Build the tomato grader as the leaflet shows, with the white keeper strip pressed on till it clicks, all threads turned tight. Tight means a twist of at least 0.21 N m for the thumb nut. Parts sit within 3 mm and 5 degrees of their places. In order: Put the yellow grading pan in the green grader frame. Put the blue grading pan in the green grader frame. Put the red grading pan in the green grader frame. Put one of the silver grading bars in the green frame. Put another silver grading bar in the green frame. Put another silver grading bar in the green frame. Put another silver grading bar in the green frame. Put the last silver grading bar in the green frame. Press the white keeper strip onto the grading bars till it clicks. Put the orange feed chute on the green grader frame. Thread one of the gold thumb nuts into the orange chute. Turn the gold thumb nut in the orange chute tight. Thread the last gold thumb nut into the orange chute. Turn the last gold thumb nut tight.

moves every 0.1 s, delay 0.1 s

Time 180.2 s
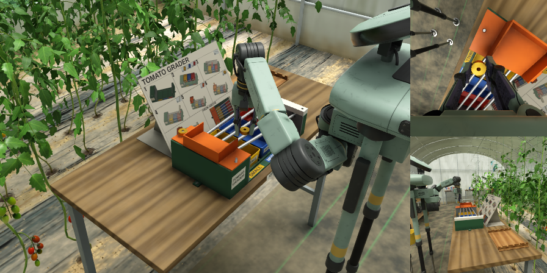C536 R529690514501600501402500521028e550657432

R485503465499495501500e527503484
R491508480499497501500e517503490
R496507491e507501496
R498503498500500500500
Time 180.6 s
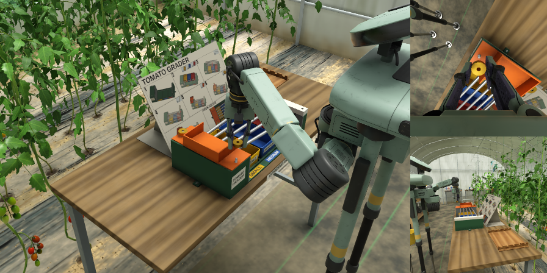C536 R523692501500600499401500514028e562659425

hold
hold
R501507499
R501514498e508501496
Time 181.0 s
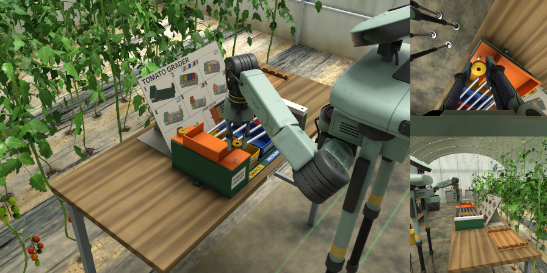C536 R523693501500600500401500514028e562659425

R500517498e509500496
R500515499
R501512499e504501498
R500508500e506496499
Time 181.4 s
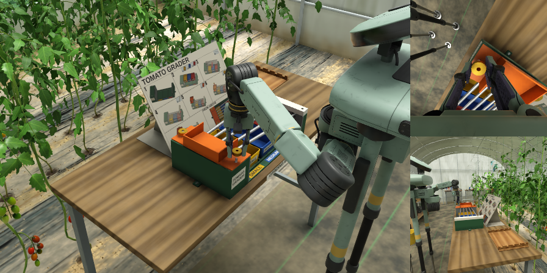C536 R523700500500600500401500514028e564660423

R500504500e505496500
hold
hold
hold
R500500500
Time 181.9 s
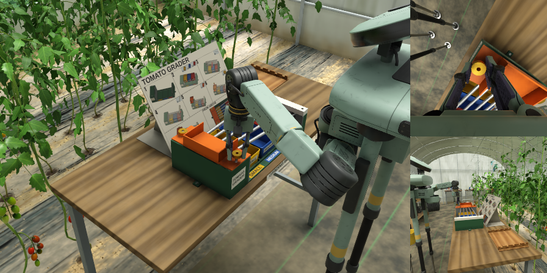C536 R523701500500600500401500514028e566659423

R500501500
R500502500
R500503500
R499503500
R499502500
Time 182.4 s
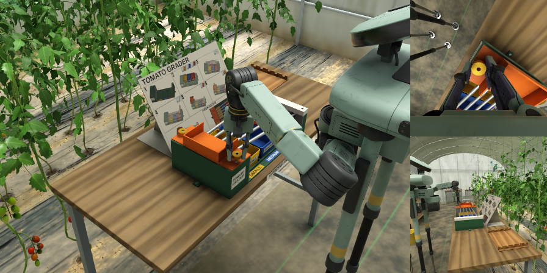C536 R523702500500600500401500514028e566659423

R500502500
R501503500
R500504500
R500504500
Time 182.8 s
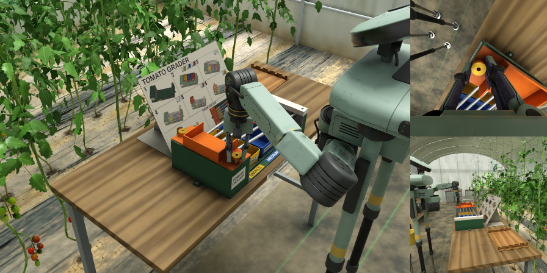C536 R523703500500600500401500514028e566660423

R500503500
hold
hold
R500501500501523500504
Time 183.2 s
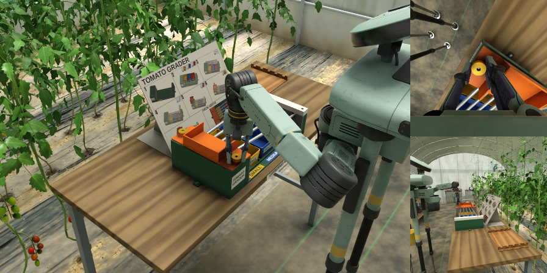C536 R523704500500600500401500514028e566660423

R500501500501546500500e488520497
R499501501500556500500e490513499
R500501501500556500500e496504500
R500501501500558500500e498501501
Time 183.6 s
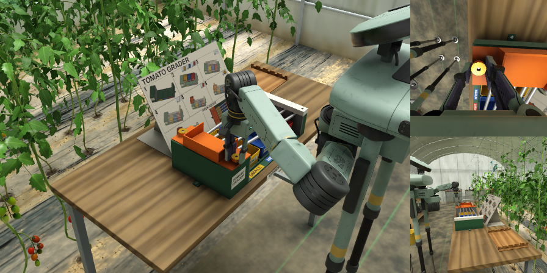C536 R523704500500600500428500570028e562665422

R500501501500557500500e499499501
R500501501500557500500e497501502
R500501502500557500500e497502501
R501501502500557500500e499500501
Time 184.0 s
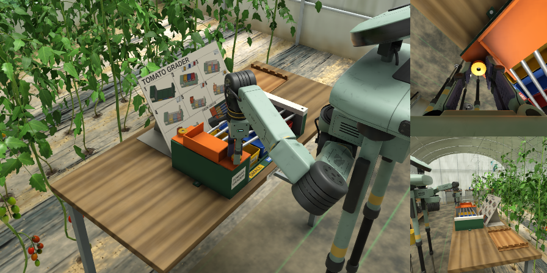C536 R522704501500600500503500600028e562666422

R501501502500557500500e500499500
R501501501500557500500e498501501
R501501501500556500500e498502500
R501501501500557500500e500500500
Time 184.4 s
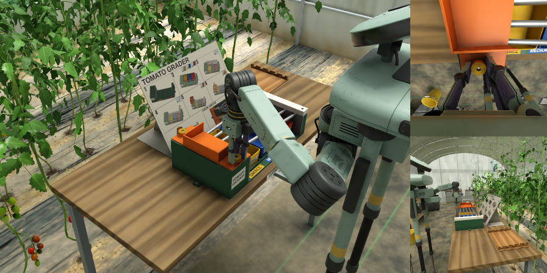C536 R523704501500600500576500565028e561666422

R502501501500557500500e501498501
R502501501500556500500e499502500
R502501501500557500500e498503500
R502501500500557500500e501500500
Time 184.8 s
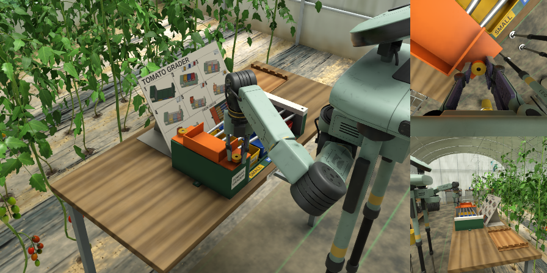C536 R523704501500600500599500489028e561666422

R502501500500557500500e504496500
R502501500500558500500e504496500
R501501500500558500500e501500499
R501501499500557500500e499504499
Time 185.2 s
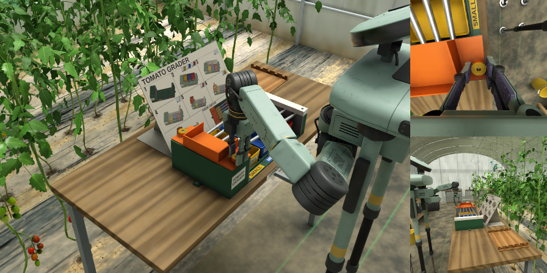C536 R523705501500600500559500419028e562665422

R501501499500558500500e500502500
R501501499500557500500e502499500
R501501499500556500500e501501499
R500501499500556500500e498504500
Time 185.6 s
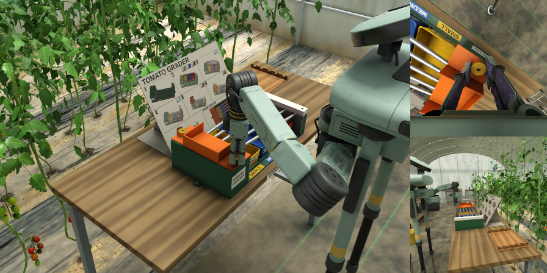C536 R523705500500600500479500402028e562666422

R500501500500552500510e491513500
R500501500500533500505
R499501501500510500500
R499500501500479500500
